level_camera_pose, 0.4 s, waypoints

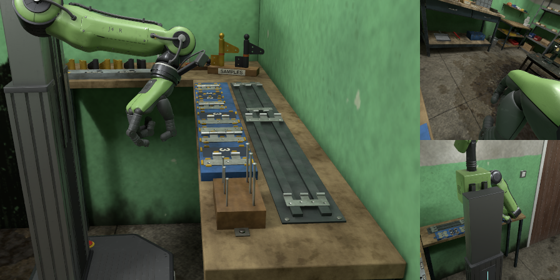R -113 346 836, 15 97 -19, -78 0 -62, 15, tips 17 26 106, 17 69 108, 6 43 74, -10 40 66. Base. Camera 406, 0 37 93, 100 0 0
R472587459515597481422500438015t500500500i500500500m500500500r500500500 B500500500

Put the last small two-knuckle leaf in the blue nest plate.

R471586459515597481422500438015t501500501i499500499m499500500r500499500 B502500517
